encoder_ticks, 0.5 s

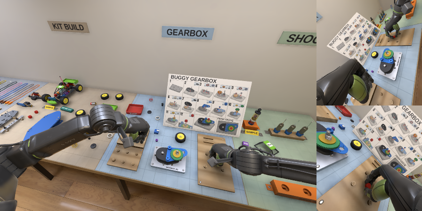R joints 83 48 -118 113 29 -47 81, 460 -169 25, -1 0 -100, 97 26 -1, 10, tips 14 34 124, 23 58 125, 7 61 125, -10 43 56, -22 42 51. L joints 41 53 -46 127 -125 71 -159, 422 154 143, 2 0 -100, -79 62 -1, 0, tips 21 -43 81, 18 -45 123, 6 -44 75, -10 -40 67, -22 -39 59. Torso joints 446. Base. Camera 106 18 624, 74 16 -65, 21 -98 0
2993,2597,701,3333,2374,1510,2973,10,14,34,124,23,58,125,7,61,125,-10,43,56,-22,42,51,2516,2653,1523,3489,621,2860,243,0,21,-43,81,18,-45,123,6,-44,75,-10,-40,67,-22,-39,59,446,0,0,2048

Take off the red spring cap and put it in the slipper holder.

2986,2595,703,3328,2371,1512,2973,0,16,45,121,22,52,123,6,57,124,-10,43,56,-21,41,51,2517,2652,1523,3488,621,2860,242,0,21,-44,81,17,-46,124,6,-43,74,-10,-40,67,-22,-39,59,445,0,0,2048
